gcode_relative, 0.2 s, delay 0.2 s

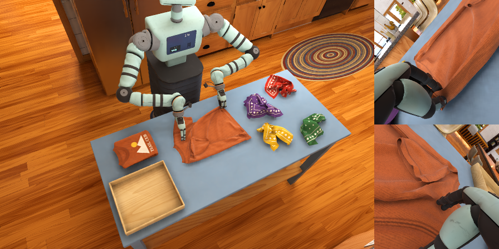R 482 -173 852, 1 -1 -100, 97 -25 1, 81, tips 13 -6 103, 18 89 104, 3 89 105. L 413 132 864, 12 0 -99, -99 1 -12, 0, tips 14 -38 101, 18 -49 105, 3 -45 103. Base. Camera 1202 -522 2098, -50 27 -82, 43 90 3

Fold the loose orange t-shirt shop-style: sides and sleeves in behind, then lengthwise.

T1 M100 (middle) 1.0 1.0 0.3
T2 G91 G1 X2.9 Y10.3 Z0.6
